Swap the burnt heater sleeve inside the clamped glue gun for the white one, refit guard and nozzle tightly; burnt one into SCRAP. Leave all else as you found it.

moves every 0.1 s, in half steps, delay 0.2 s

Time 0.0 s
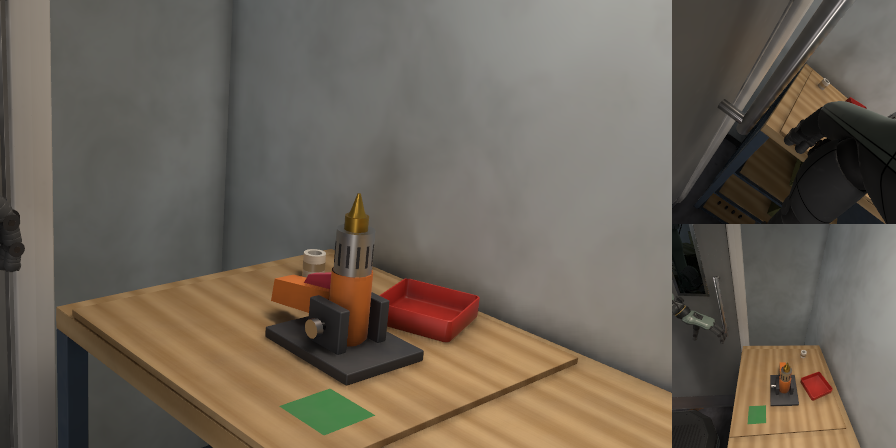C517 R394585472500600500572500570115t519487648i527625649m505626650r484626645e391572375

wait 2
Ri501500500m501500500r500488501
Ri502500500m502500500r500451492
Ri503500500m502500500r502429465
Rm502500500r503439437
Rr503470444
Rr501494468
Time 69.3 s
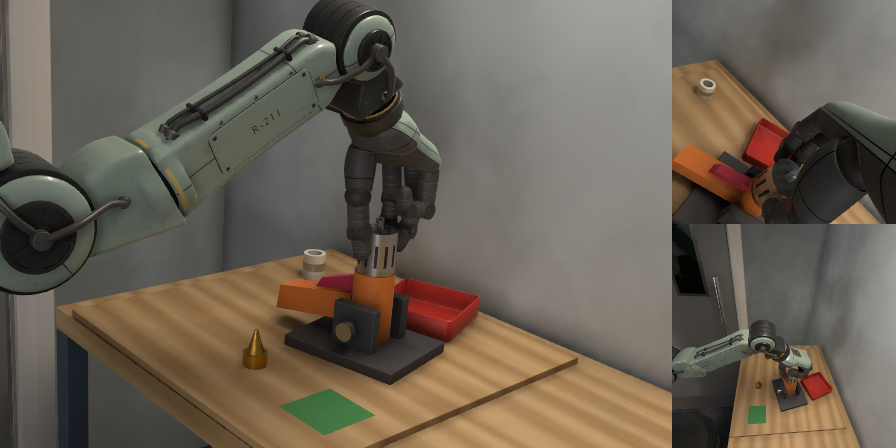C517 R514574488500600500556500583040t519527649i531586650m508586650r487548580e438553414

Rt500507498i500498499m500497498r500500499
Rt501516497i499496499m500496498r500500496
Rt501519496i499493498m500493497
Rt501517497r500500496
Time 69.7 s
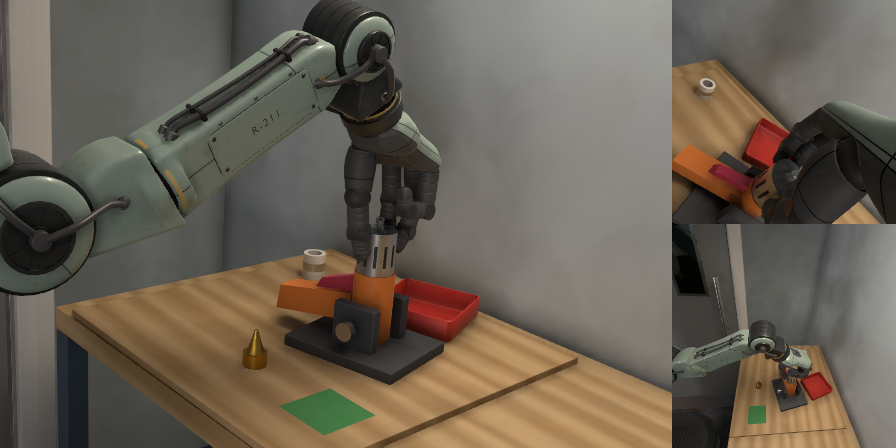C517 R514574488500600500556500583038t520527648i531584650m508584650r487548579e438553414

Ri499492498m499491497r500500497
Rr500500497
R500496500r500500497
R500476500r500501497
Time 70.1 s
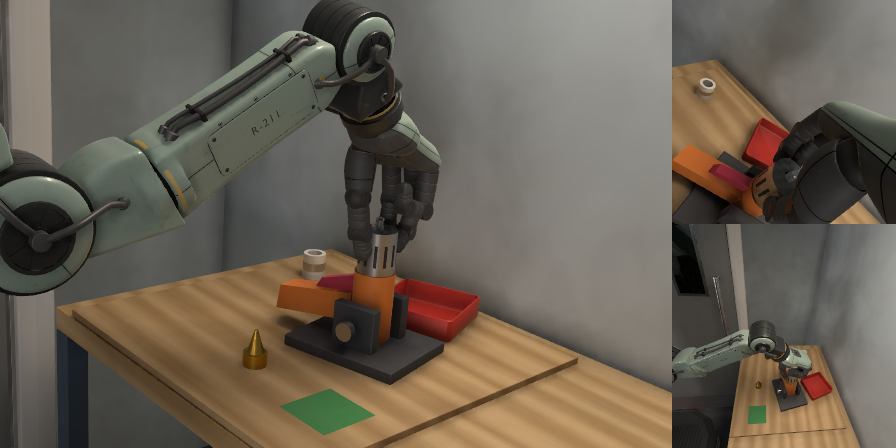C517 R514574488500600500556500583037t520528648i531584650m508584650r487548574e438553414

R500452500
R500440500r500501497
R500436500
R497434500
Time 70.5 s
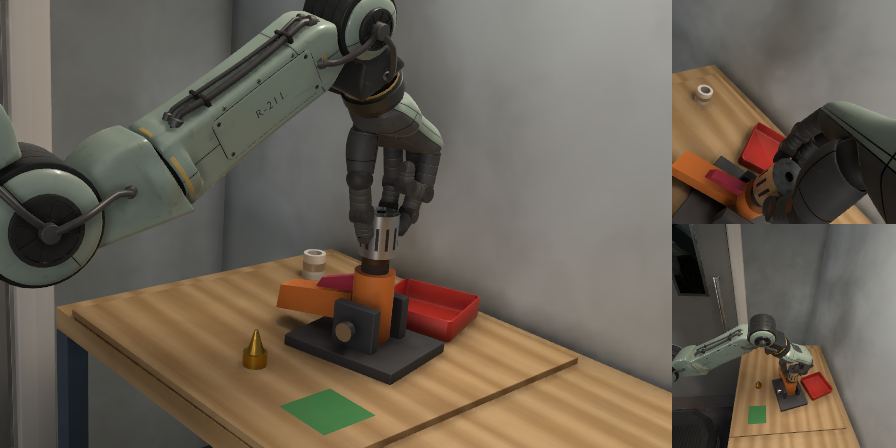C517 R514567488500600500556500583036t520528648i530584650m507584650r487549571e440551415

R487436501r500501498
R453454504
R419476507
R401494509498498499500r500501499
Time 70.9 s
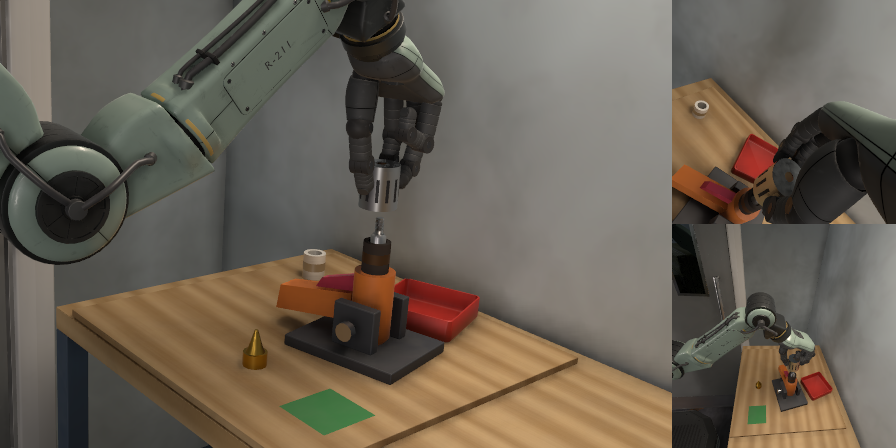C517 R510552488500600501556499583036t520528648i530584650m507584650r486550568e442548418

R397506508
R399520507499498502500
R403530505
R406542505
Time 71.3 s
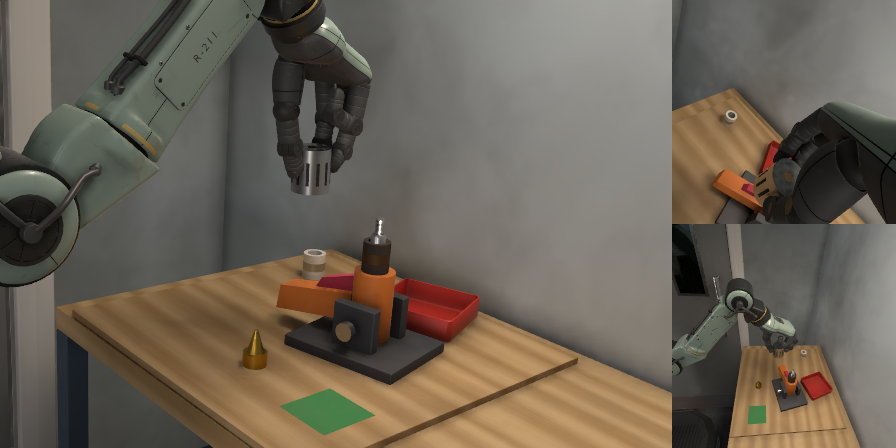C517 R490552489501600500556499583036t520528648i530584650m507584650r486551567e433553418

R412552507
R428568505
R444584502499498502500
R464594502
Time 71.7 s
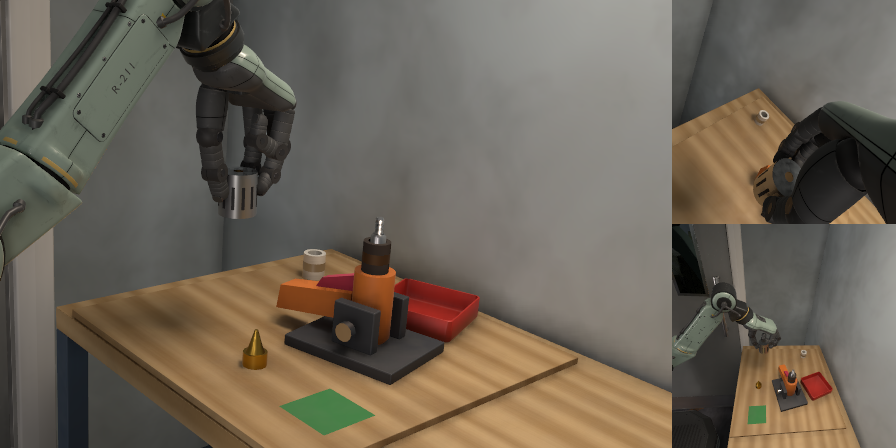C517 R471562490501600500556499583036t520528648i530584650m507584650r486551567e419561413

R480598501
R490594500
R497586500
R500566500t500516497m501492498
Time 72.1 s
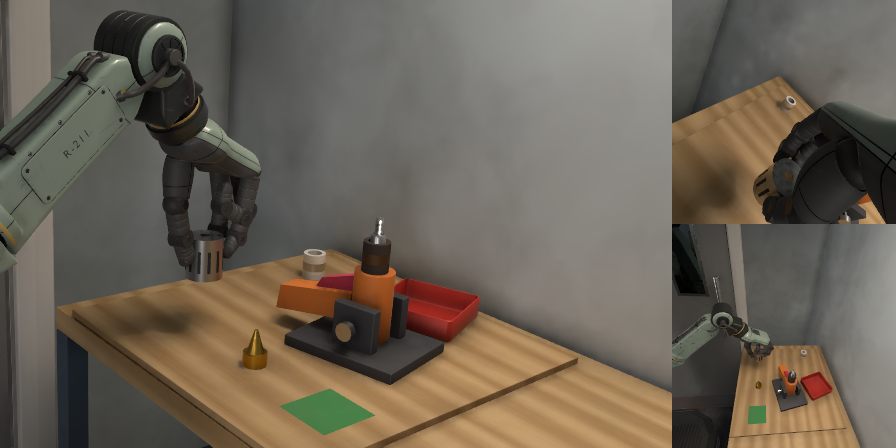C517 R464583491500600499555501584036t520528648i530584650m507584650r486551567e408567403

R501544498
R501528498
R501520498t500512497i499494499m500494498
R500512500t500504499i500498499m500498499
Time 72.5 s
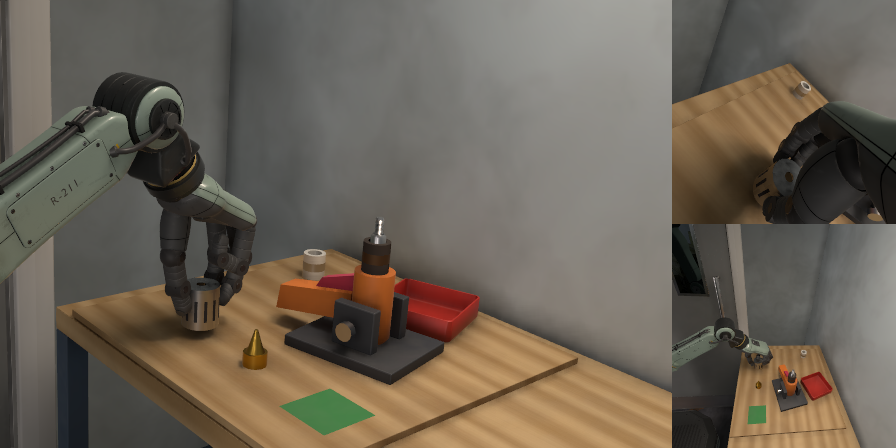C517 R463596491500600499555501584037t519528649i531584650m508584650r486551567e404569398

R500506500t500499500i500501500m499500500
Rm500501500
Rt500499500i500501500m500501500
R500500500i500501500m500501500
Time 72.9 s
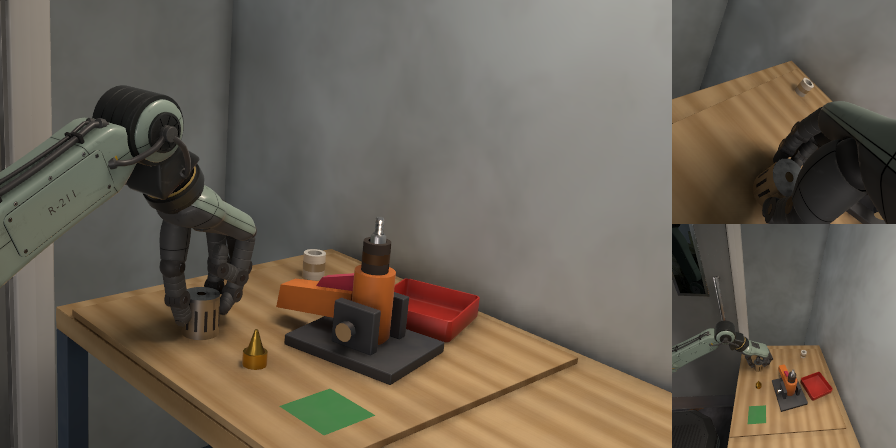C517 R464599491500600500555500584040t519527649i531585650m508585650r486551567e403569397

Rt500497500i500503500m500503500
Rt500493500i500507500m500506500r500499504
Ri500506500r500499506
Rt500496500i500503500r500499508
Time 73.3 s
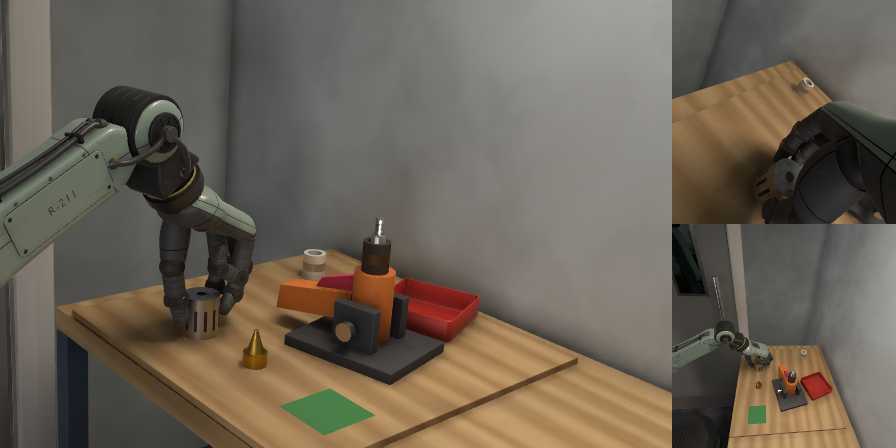C517 R464599491500600500555500584046t519524649i531588650m508588650r486551568e403569397

R500494500r500499507
R500474500r500499506
R500452500t500504500i500499500m500497500r500499505
R502438501t500506500i500496500m500495500r500499503
